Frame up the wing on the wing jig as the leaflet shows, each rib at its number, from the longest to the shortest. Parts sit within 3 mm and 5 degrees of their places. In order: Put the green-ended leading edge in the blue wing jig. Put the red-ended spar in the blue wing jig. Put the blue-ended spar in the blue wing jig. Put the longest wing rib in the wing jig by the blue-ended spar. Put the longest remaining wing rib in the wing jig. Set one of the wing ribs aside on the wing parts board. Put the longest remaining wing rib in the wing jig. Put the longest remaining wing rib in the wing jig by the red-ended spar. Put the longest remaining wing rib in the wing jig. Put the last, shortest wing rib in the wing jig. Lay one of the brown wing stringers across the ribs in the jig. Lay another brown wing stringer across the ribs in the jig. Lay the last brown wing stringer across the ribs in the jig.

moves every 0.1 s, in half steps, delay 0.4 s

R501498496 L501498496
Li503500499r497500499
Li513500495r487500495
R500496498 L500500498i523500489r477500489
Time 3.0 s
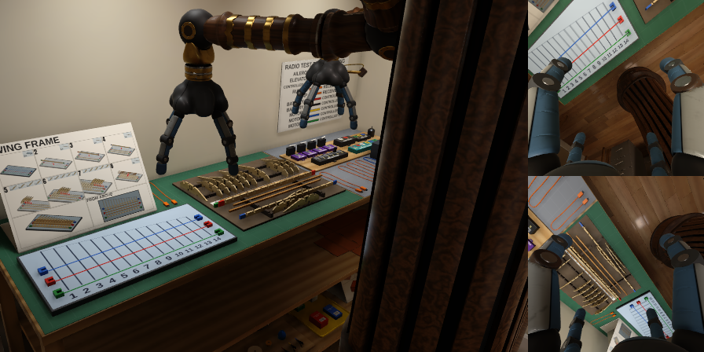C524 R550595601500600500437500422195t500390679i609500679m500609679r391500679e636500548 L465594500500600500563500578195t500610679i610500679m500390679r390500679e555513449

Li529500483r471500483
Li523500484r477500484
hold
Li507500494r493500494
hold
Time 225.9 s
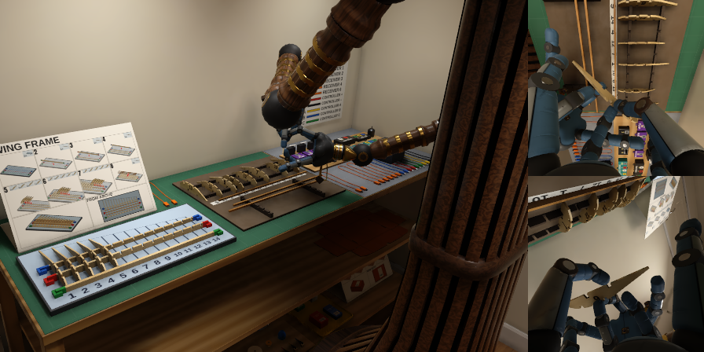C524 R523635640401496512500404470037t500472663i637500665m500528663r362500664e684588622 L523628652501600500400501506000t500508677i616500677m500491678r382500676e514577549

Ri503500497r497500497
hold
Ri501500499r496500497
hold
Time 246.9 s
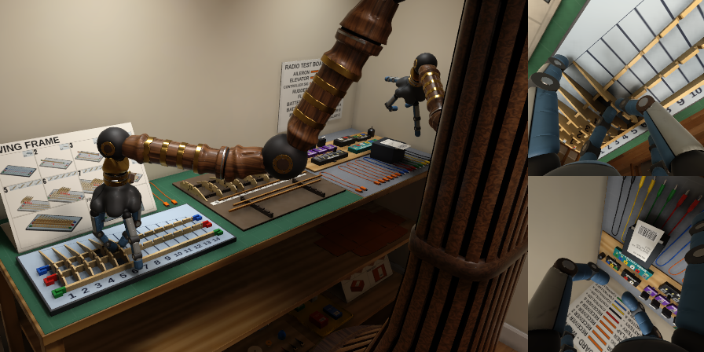C524 R649616723499576564406522472037t500471663i646500657m500528663r354500658e652602581 L409665511495600499574504567004t500512677i615500677m500488678r385500677e516592500

L502482500i516500489r484500489
L502476500t500501501i514500490m500499500r488500491
L502472500i511500492r493500494
L510468510i506500495
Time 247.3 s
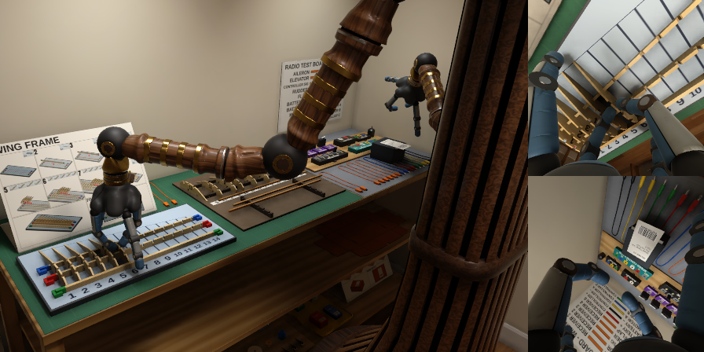C524 R649616723499576565406522472037t500471663i646500657m500528663r354500658e652602581 L409664511495600499574504567007t500513678i628500671m500486679r371500670e516592500

L526466527
L546472549r498500499
L563482572
L574490586
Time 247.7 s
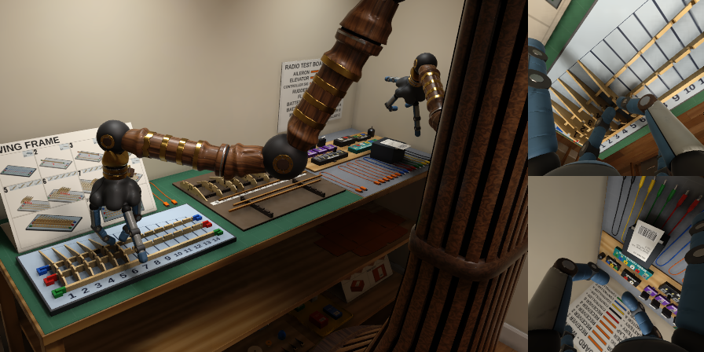C524 R649616723499576565406522472037t500471663i646500657m500528663r354500658e652602581 L409659511495600499574504567009t500515679i645500659m500486679r356500659e516593500

L580496595
L585500596502502498500
L585502596
L583500596502500498500
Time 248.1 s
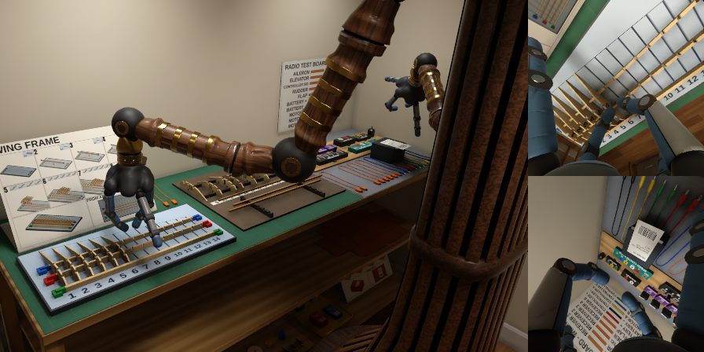C524 R649616723499576565406522472037t500471663i646500657m500528663r354500658e652602581 L420653524495600499574505567010t500515679i645500659m500485679r354500657e526596503

L583500596
L583500596502500498500
L583500596
L583498596
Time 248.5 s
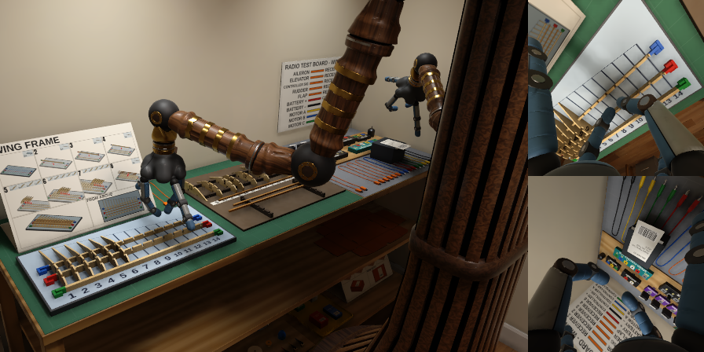C524 R649616723499576564406522472037t500471663i646500657m500528663r354500658e652602581 L438653545495600499574504567010t500515679i645500659m500485679r354500657e537599506

L582498595502500498500
L582500595501500496500
L582500595
L581498597502502498500
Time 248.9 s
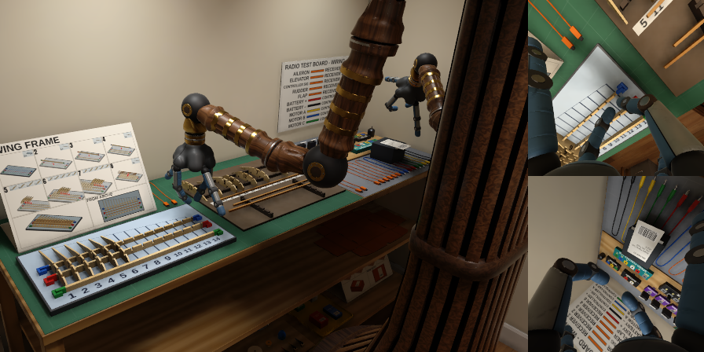C524 R649616723499576564406522472037t500471663i646500657m500528663r354500658e652602581 L456654567496600499574504567010t500515679i645500659m500485679r354500657e543600508

L583498596e485494524
L582498595
L580498593503500497500
L583500596
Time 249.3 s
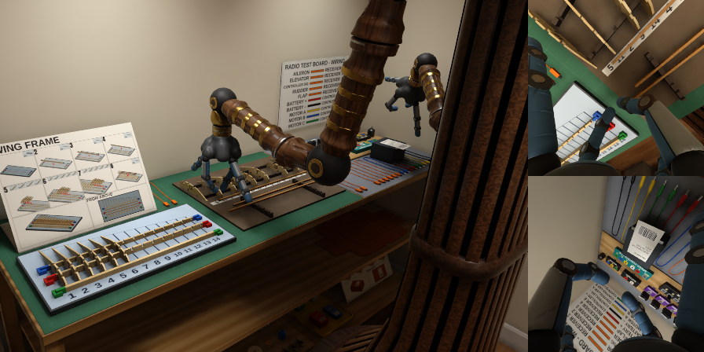C524 R649616723499576564406522472037t500471663i646500657m500528663r354500658e652602581 L474654589497600499574503567010t500515679i645500659m500485679r354500657e543600513

L580498595502500498500
L579498597
L571498601
L548498606
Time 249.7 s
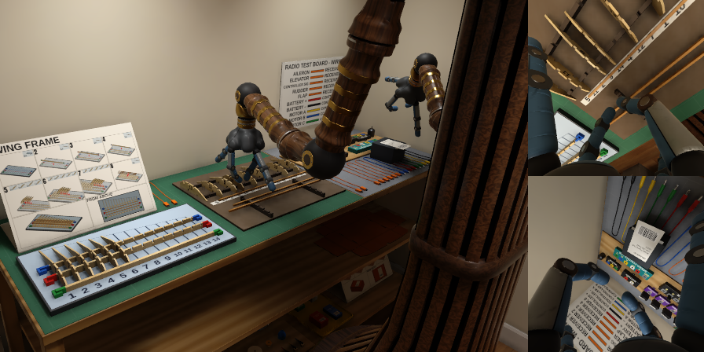C524 R649616723499576564406522472037t500471663i646500657m500528663r354500658e652602581 L493654610498600499574502567010t500515679i645500659m500485679r354500657e540598520

L510498610503500497500
L475500602
L450504581
L450512554
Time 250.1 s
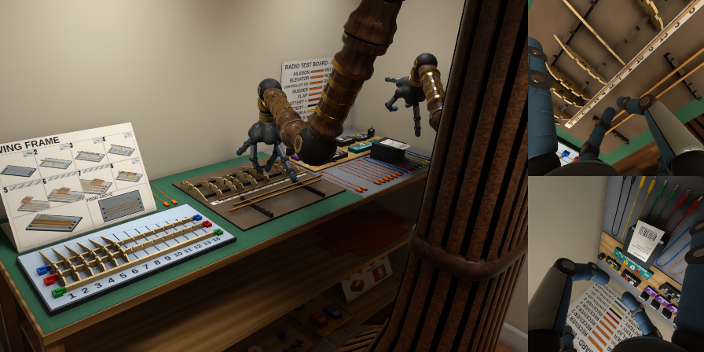C524 R649616723499576564406522472037t500471663i646500657m500528663r354500658e652602581 L509654633499600498574502567010t500515679i645500659m500485679r354500657e534592536

L467522528
L482524510
L492518500
L497508497
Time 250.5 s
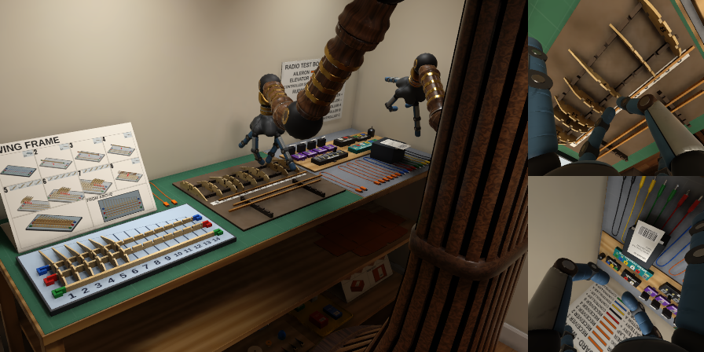C524 R649616723499577564406522472037t500471663i646500657m500528663r354500658e652602581 L504655654500600498574502567010t500515679i645500659m500485679r354500657e527580554

hold
hold
hold
hold
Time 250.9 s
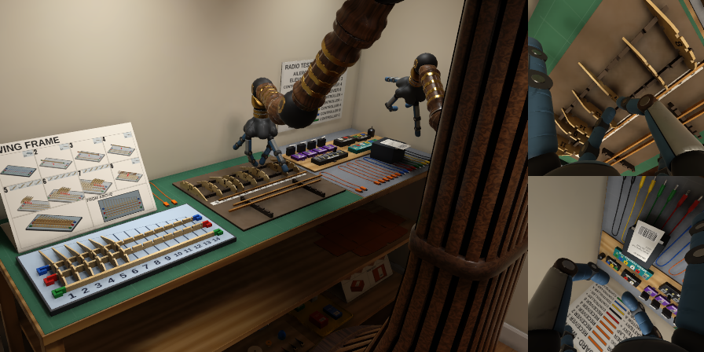C524 R649616723498576564406522472037t500471663i646500657m500528663r354500658e652602581 L501660656500600499574501567010t500515679i645500659m500485679r354500658e526579556

L500498498
L497504497
L495514497
L495522495
L499520496e493494506
L500516498
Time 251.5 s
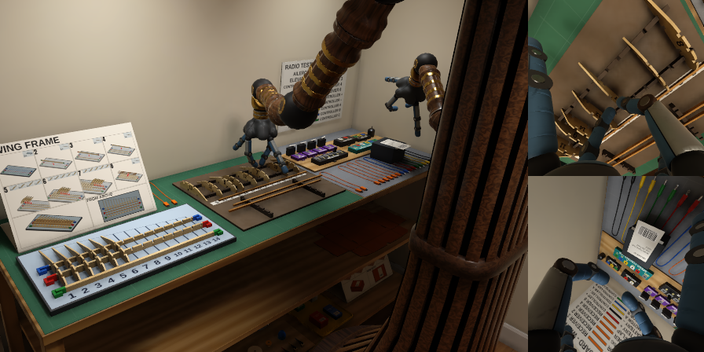C524 R649616723498576564406522472037t500471663i646500657m500528663r354500658e652602581 L500660657500600500574500567010t500515679i645500659m500485679r354500658e526579556

L499510496
L502504498
hold
hold
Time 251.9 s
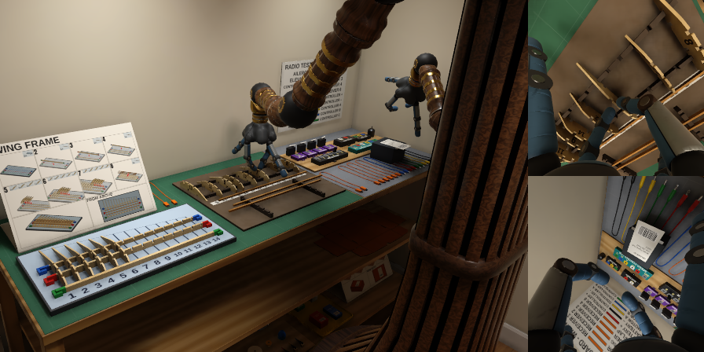C524 R649616723498576564406522472037t500471663i646500657m500528663r354500658e652602581 L500665656500600499574501567010t500515679i645500659m500485679r354500658e525578557

hold
hold
L499500496
L499500494
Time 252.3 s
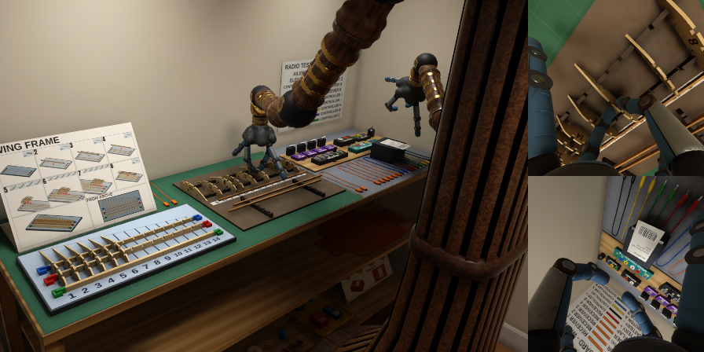C524 R649616723498576564406522472037t500471663i646500657m500528663r354500658e652602581 L500666656500600500574500567010t500515679i645500659m500485679r354500658e525578557

hold
L499498496
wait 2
Lt500495500m500504500
hold
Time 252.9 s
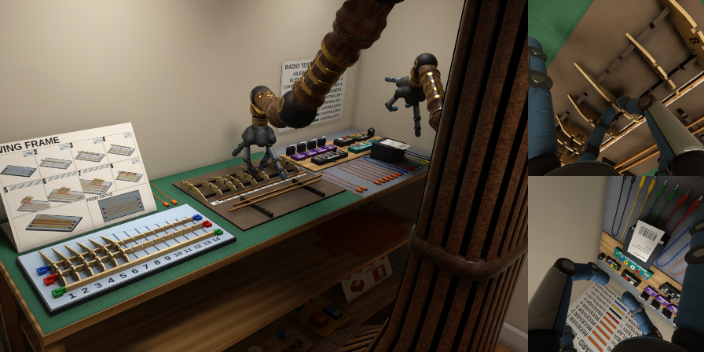C524 R649616723498576564406522472037t500471663i646500657m500528663r354500658e652602581 L500666656500600500574500567010t500515679i645500659m500485679r354500658e525578556

Lt500494500m500505500
Lt500495500m500505500
Lt500498499m500502499
Lt500487492i499500501m500518488r503500502
L499492496t500476482i496500504m500534473r506500505
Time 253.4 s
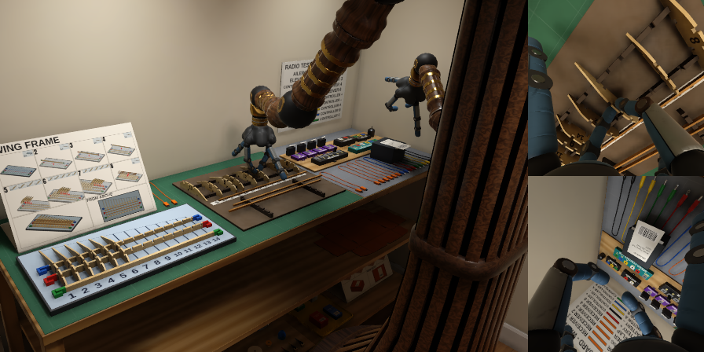C524 R649616723498576564406522472037t500471663i646500657m500528663r354500658e652602581 L500666656500600500574500567002t500510679i645500659m500488679r354500658e525578556

L499478496t500469475i492500507m500543462r508500506
L501456494i491500507m500541463r508500506
L508438488t500471477i492500506m500542463r508500506
L526436468i492500506r508500506
